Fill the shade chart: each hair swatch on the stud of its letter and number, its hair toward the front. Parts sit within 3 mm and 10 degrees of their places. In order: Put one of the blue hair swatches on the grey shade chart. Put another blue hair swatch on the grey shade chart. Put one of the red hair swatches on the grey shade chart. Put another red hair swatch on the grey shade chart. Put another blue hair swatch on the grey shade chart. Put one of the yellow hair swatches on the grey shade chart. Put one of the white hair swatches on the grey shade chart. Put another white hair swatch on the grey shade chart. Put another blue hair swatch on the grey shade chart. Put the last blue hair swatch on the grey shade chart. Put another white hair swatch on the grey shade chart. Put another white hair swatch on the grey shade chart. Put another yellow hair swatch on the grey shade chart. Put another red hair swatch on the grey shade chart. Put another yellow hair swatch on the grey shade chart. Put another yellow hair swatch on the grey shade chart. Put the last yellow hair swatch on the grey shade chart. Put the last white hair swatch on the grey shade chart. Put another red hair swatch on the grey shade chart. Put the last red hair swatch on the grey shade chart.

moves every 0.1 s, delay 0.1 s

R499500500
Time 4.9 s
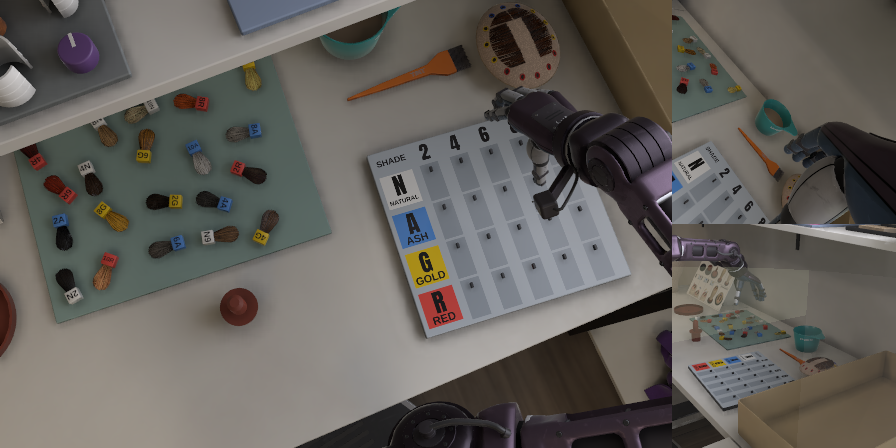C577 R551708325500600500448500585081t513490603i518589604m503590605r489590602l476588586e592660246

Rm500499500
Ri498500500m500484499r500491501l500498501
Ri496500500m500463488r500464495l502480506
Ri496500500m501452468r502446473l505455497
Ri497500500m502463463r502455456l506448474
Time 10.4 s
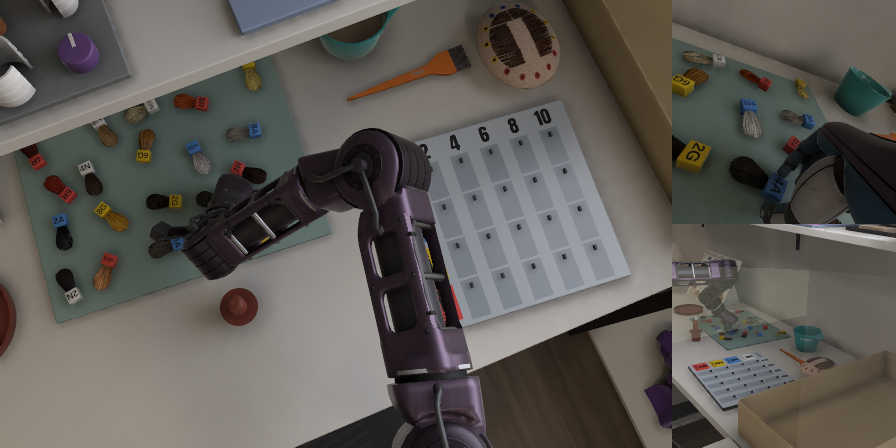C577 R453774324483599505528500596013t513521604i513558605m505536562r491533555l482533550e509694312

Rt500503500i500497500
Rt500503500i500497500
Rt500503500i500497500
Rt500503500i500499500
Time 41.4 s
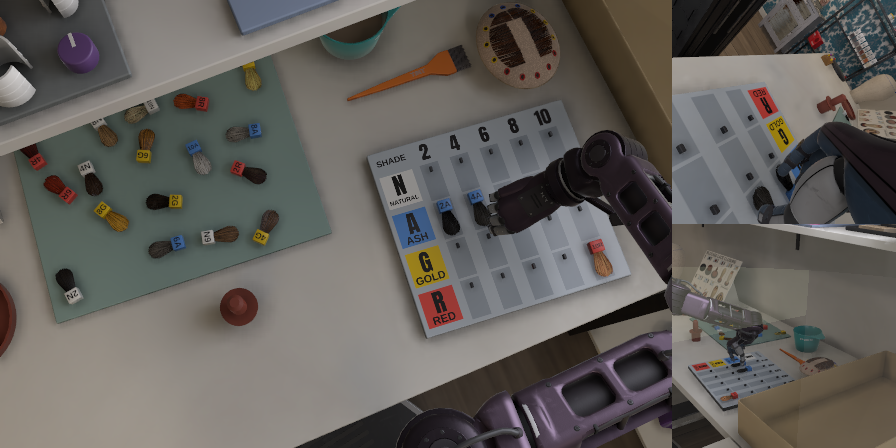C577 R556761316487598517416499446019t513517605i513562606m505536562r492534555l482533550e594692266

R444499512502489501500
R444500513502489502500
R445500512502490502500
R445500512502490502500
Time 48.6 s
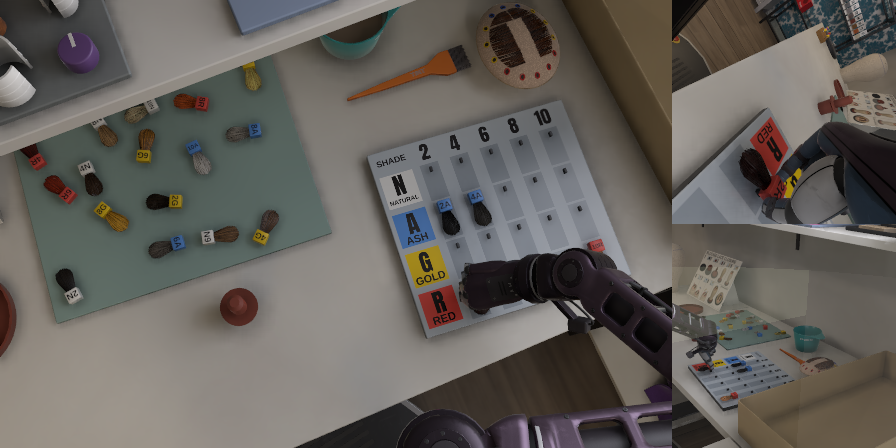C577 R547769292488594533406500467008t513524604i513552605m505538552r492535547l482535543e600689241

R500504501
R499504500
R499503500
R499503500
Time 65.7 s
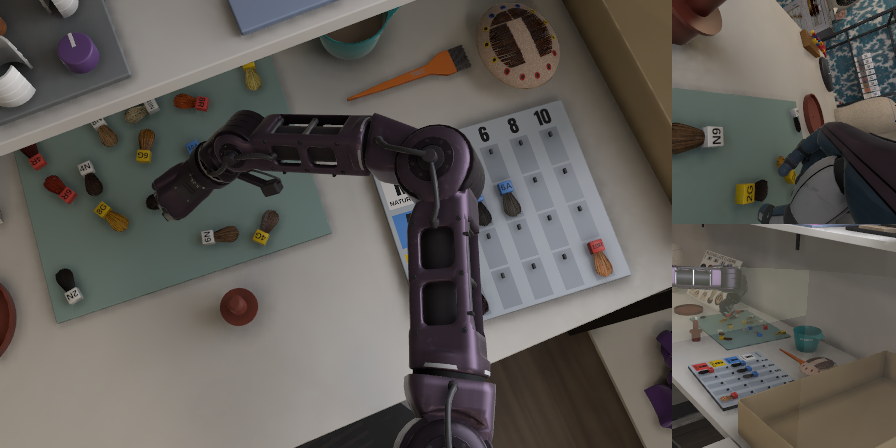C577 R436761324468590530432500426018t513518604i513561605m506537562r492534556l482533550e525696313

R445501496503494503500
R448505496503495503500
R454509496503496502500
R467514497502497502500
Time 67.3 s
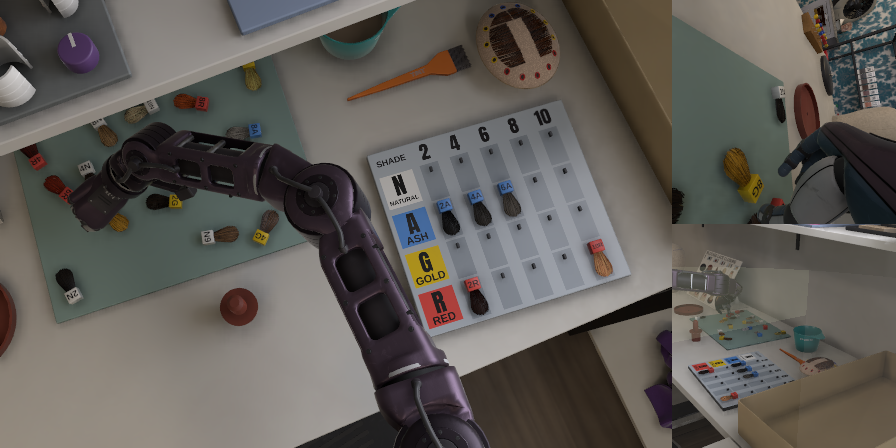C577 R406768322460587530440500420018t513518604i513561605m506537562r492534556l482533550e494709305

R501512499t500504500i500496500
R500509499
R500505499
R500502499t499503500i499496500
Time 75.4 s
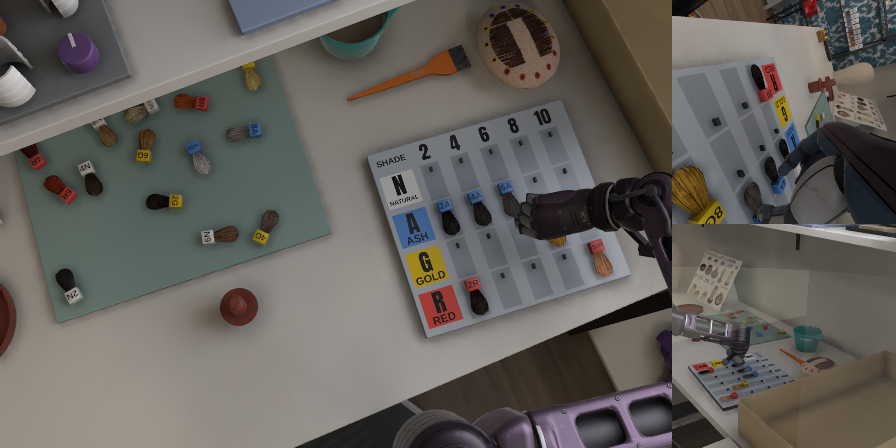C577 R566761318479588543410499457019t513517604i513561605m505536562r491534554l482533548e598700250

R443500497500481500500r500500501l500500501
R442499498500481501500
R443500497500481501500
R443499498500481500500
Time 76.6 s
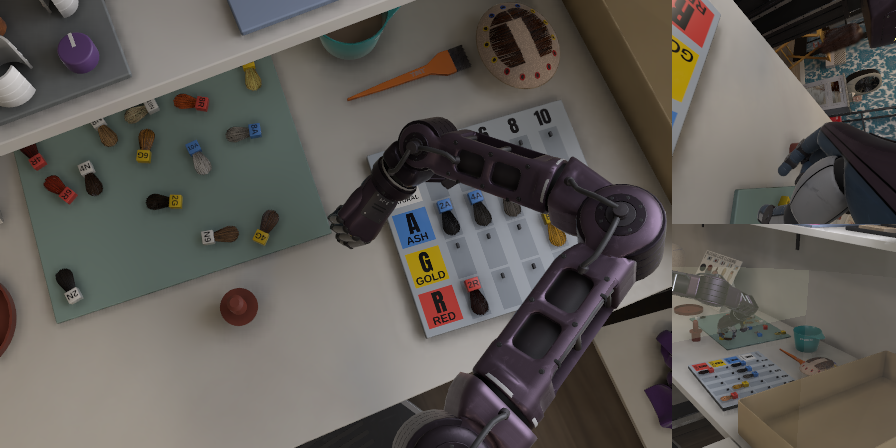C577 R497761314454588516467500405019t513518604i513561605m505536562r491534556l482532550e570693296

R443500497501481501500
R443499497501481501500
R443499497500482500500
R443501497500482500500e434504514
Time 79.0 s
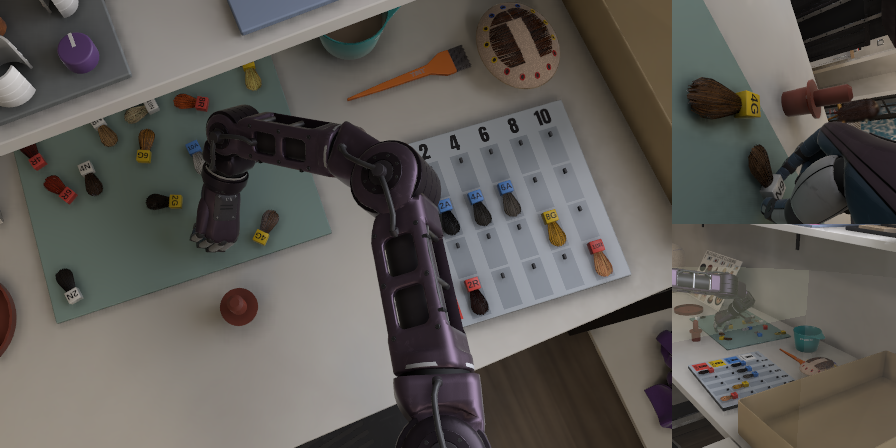C577 R448774312451586491518500402009t513524605i513555606m505536562r491534556l482532550e514705311

Rt500503499i500495499
Rt500508498i501491497m500500498r500500498l501501498
Rt501512497i502488496m500500497
Rr500500497
Rt501513496i501489496m500500497l501500498
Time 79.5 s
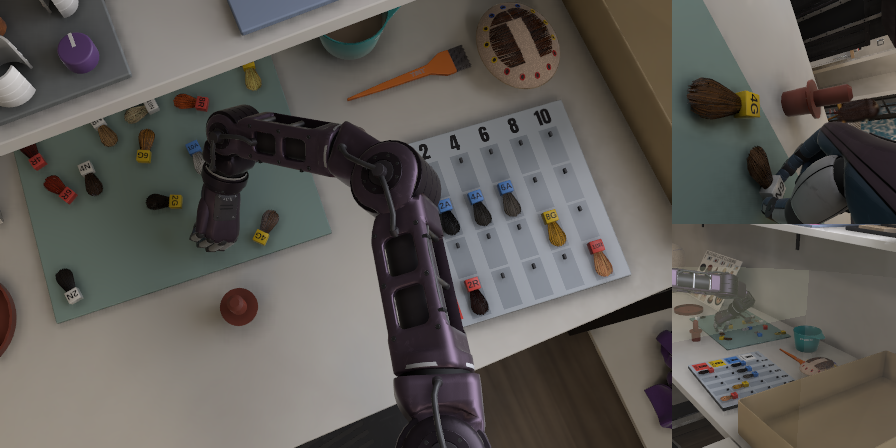C577 R448774313451586491518500402008t513524604i513552605m505536561r491534554l482533548e514705311

R501499498m500500497r500500498
Rr500500498l500500498
Rm500500497r500500498l500500498
R500500499
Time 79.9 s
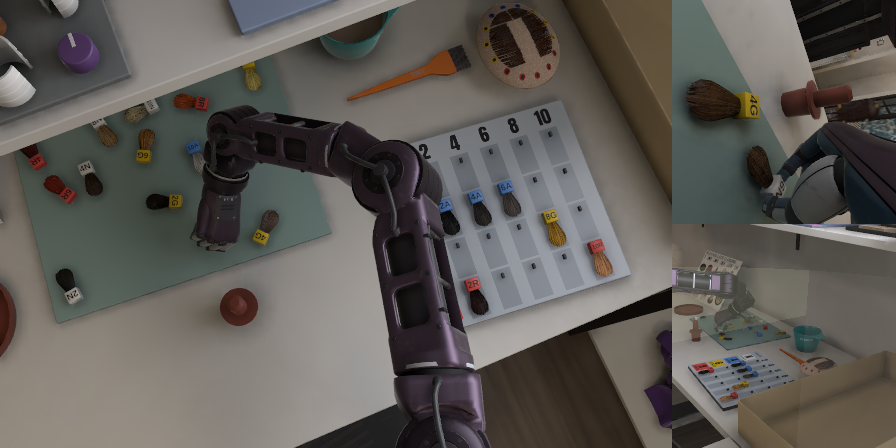C577 R448774312451586491518500402007t513525604i513553605m505537557r492534552l483533546e514705311

Rm500500497r500500498l500500498
hold
R500494499
R500485499m500501499r500501498l500501499
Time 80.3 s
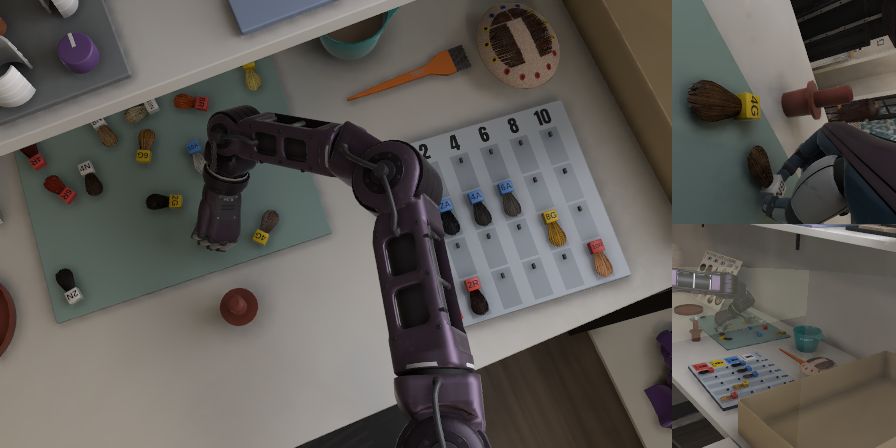C577 R448774312451586491518500402007t513525604i513553605m505537554r492534550l482533544e514705311

R505477500500501500500
R512474502500502500500
R524476506500506500500
R536482509500510500500
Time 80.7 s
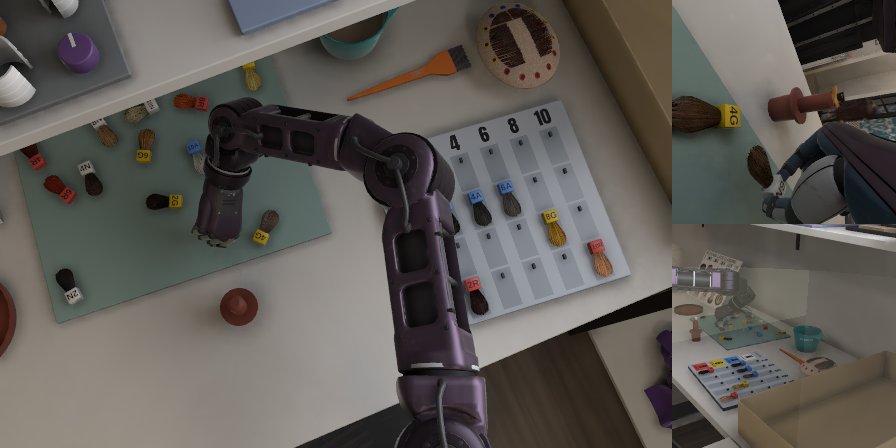C577 R450767313450586492517500401007t513525604i513553605m505537553r492535548l482534543e519700312

R546489512500514499500e551487497
R549494513500516499500e552488493
R548497512500518500500
R547499512499519500500
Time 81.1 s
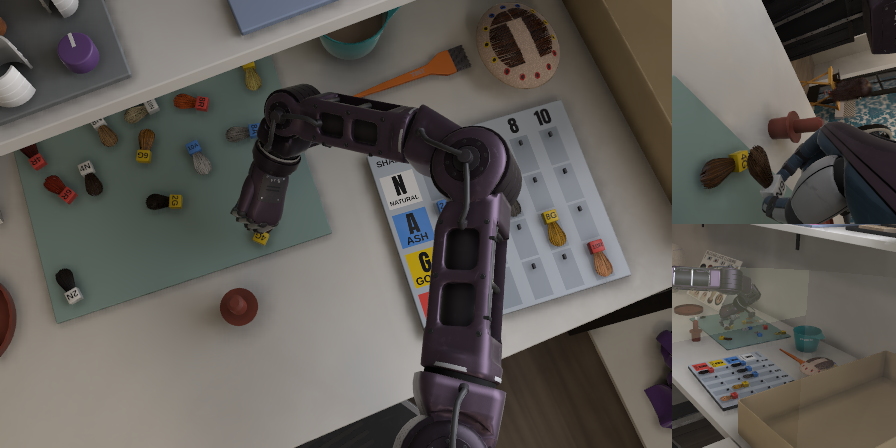C577 R467761318450587501499500400007t513525604i513553605m505537553r492535548l482534543e538695311

R547499512499520499500
R547499512500519499500
R546500512500519499500
R546500513500519500500
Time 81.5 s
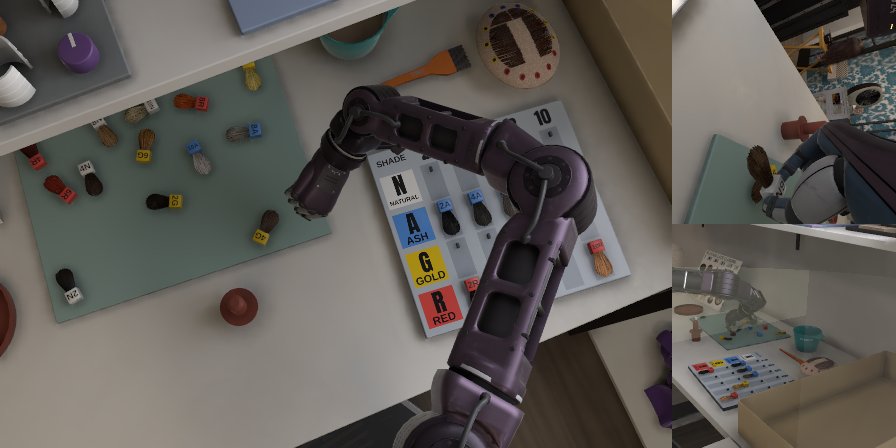C577 R486761324453587514472500404007t513525604i513553605m505537553r492535548l482534543e558694304

R546500513500519500500
R546499512500519499500
R546499512500520499500
R546500513500520499500
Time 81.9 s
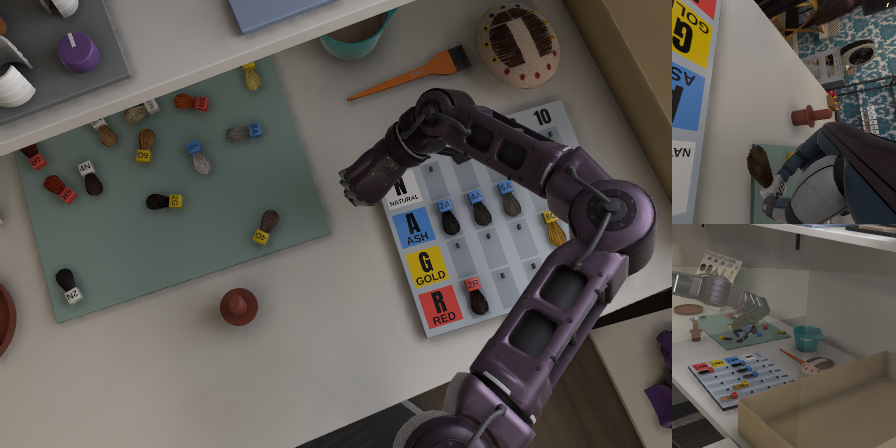C577 R506761330458587526447500415007t513525604i513553605m505537553r492535548l482534543e573694294

R546500513500519499500
R546500513499519500500
R545499513500519500500
R545499513500519499500
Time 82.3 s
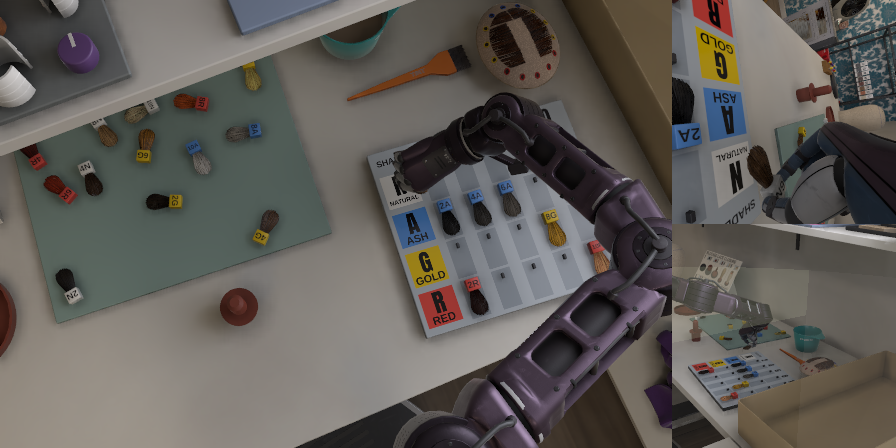C577 R525761335467587536426500433007t513525604i513553605m505537553r492535548l482534543e583695284

R545500513500519499500
R547502514500519500500
R545505514500517500500
R540509512500513499500
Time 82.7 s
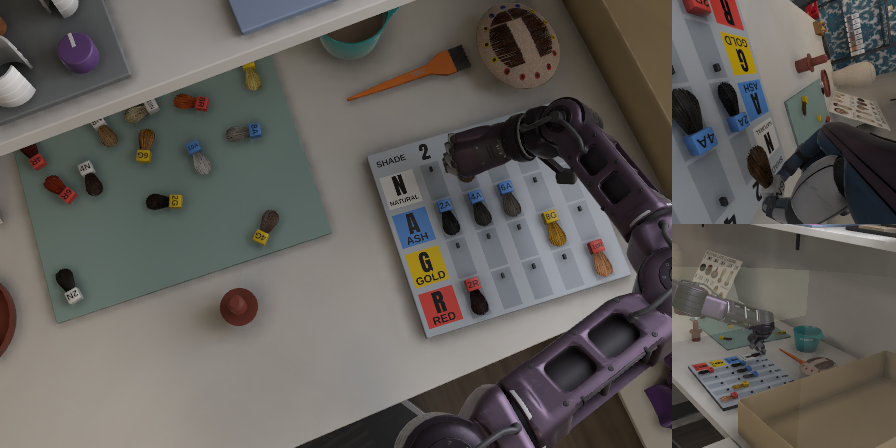C577 R544761341478588543411499455007t513525604i513553605m505537553r492535548l482534543e588696277

R529514509500508499500
R517519505500504499500
R507517502
R501509500
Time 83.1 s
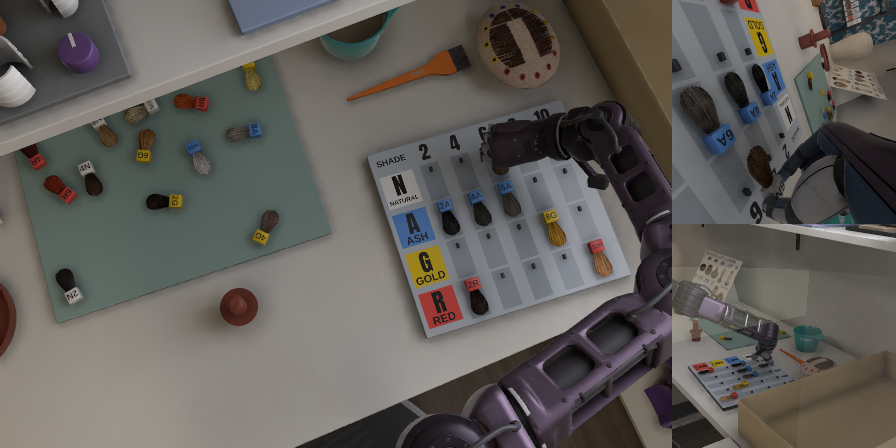C577 R557767345484588545406500467007t513525604i513553605m505537553r492535548l482534543e587696278

hold
R499499499500501500500
hold
R499500500
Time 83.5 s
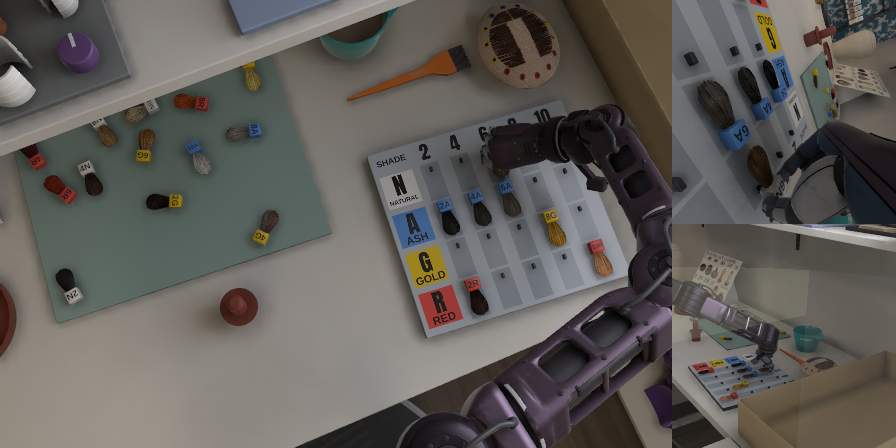C577 R558769345484588545406500467007t513525604i513553605m505537553r492535548l482534543e587696279

R498501500
R498502500
R498502499
R499502499501500500500
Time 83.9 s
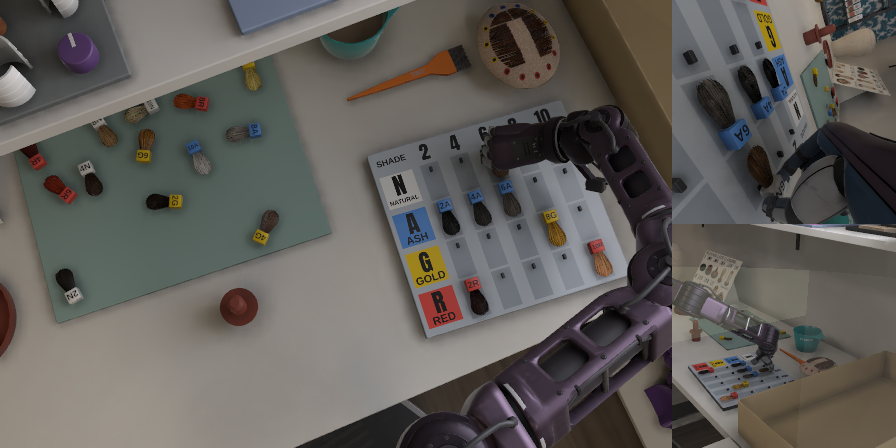C577 R558770345485588545405500468007t513525604i513553605m505537553r492535548l482534543e586696279

R499503499
R499503500
R499504500
R499504499
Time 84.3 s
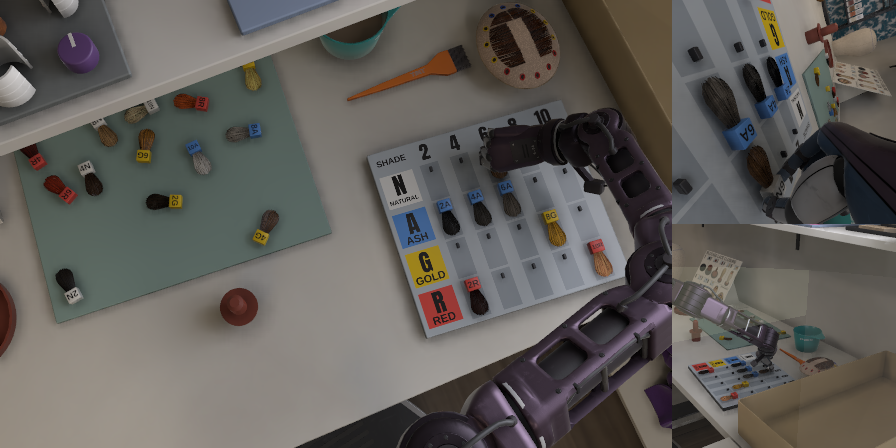C577 R558771345484588546405500468007t513525604i513553605m505537553r492535548l482534543e586697279

R499503499
hold
hold
Rt500509498i501491498r500501499l500501500
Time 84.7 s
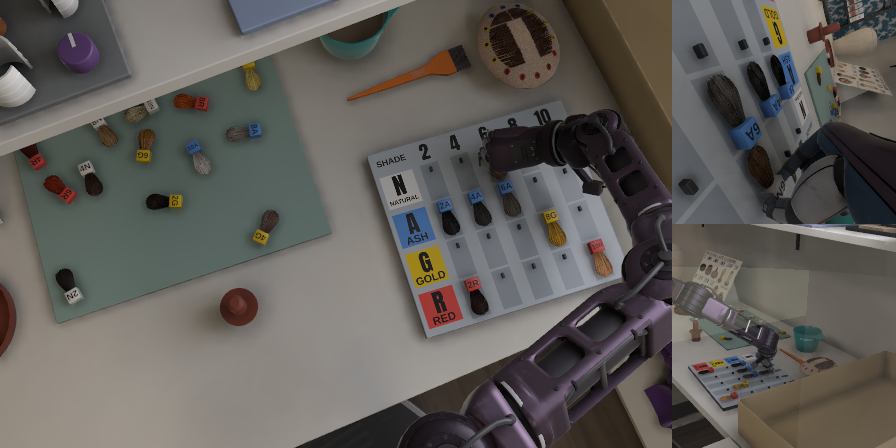C577 R558772345484587546405500468007t512525604i513553605m505537553r492535548l482534543e586697280

R499499500t500503499i500497499
Rt500499500i500501500r500499500l500499500
Rt500497500i500503500r500499501l500499500
R499499499t500495500i500505500
R499497499t501493500i500507500m500500502r500499502l500500502
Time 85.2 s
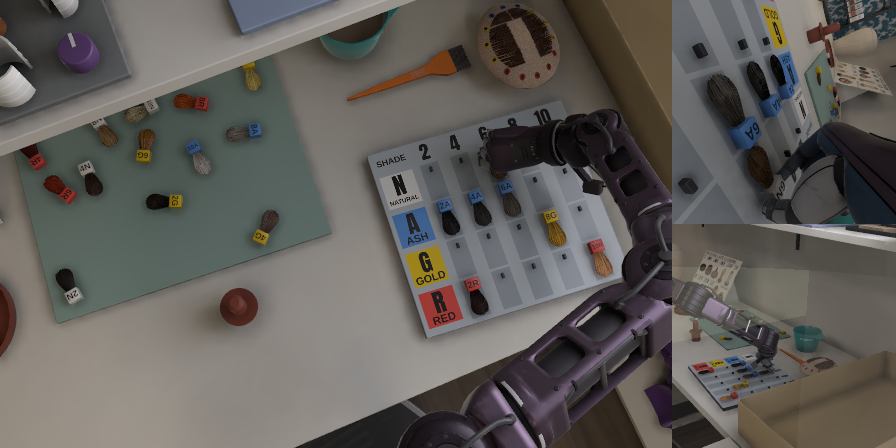C577 R558772346484588546405500468010t512523604i513555605m505537553r492534548l481534543e586697280

R499488499t501495500i500505500m500499506r500500505l501499503
R497479500m500499507l501499505
R489475503m500499506r500500503
R478477507500499501500m500500504r500500502l500500503
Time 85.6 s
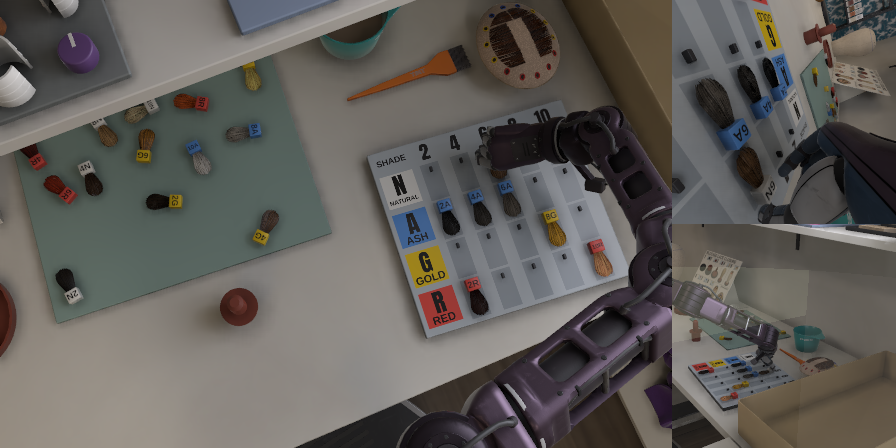C577 R557768346485588546405500468018t513518604i513561605m505536558r492534552l482533546e587696278

R464484512r500500502
R452490516501499500500l500500502
R445495516501499500500r500500502
R442497515502499501500
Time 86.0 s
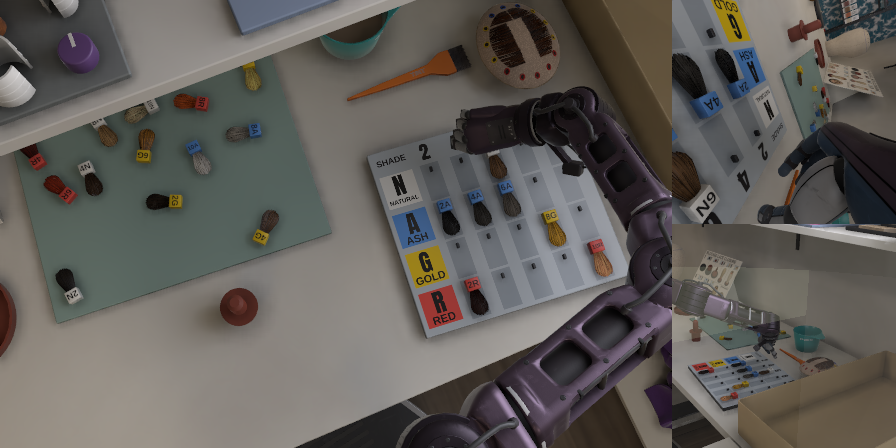C577 R545762350484587546406500467019t513517604i513561605m505536562r492534554l482533549e585696281

R441499513502499501500
R440499512502499501500e474499528
R441499510502499501500e473497525
R440499508e471497524
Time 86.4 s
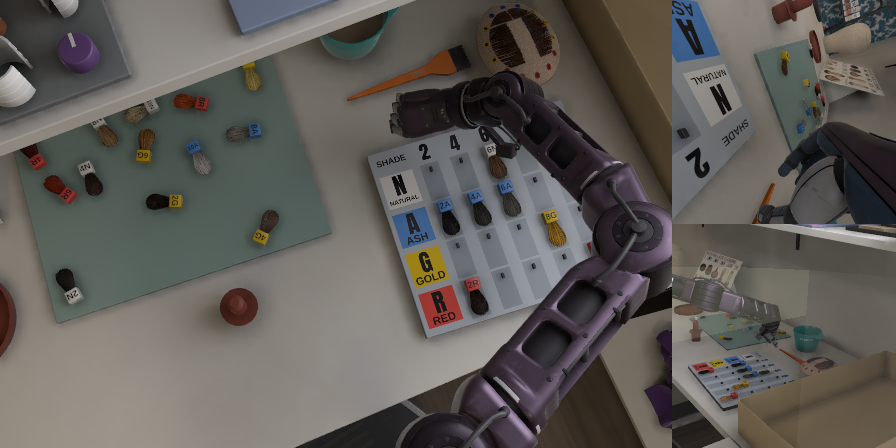C577 R521761356482586547406500466019t513517604i513561605m505536562r492534556l482533550e576696291

R440500505502499500500e469498523
R439499504502498501500e465498524
R439499502502498501500e463499522
R440499500
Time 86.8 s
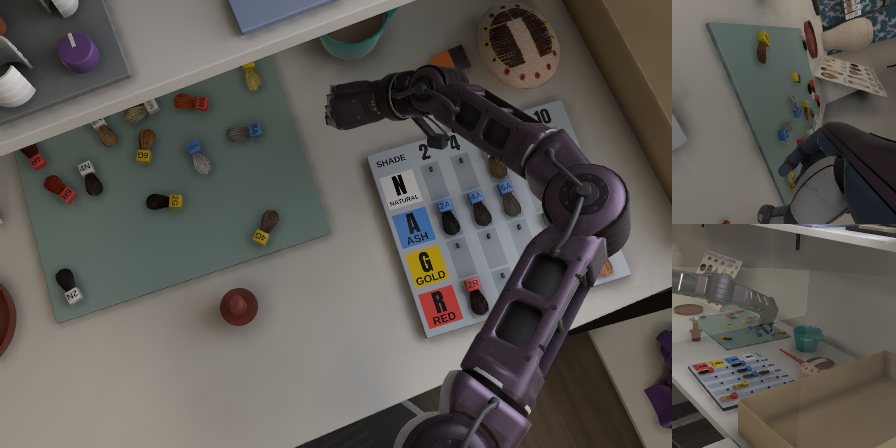C577 R497761359481585549407500464019t513517604i513561605m505536562r492534556l482533550e563694301

R440499498502499501500
R439499496502499501500
R440499494502499501500
R440499492502499501500
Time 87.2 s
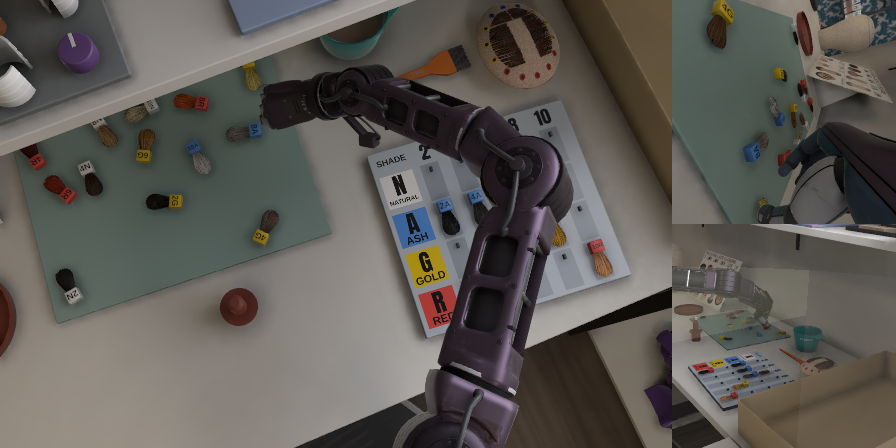C577 R473761359479584550407499462019t513517604i513561605m505536562r492534556l482533550e546694309

R441499490502499501500
R440499487502499500500
R442499486502499500500
R442499484502498501500
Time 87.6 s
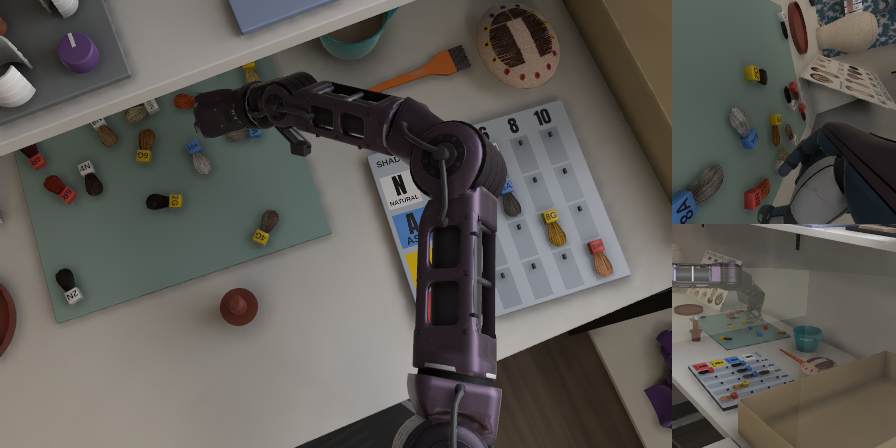C577 R448761356478583551408500461019t513517604i513561605m505536562r492534556l482533550e527692313

R442499482502498501500
R443499480502499501500
R443499478502499501500
R444500478502499501500
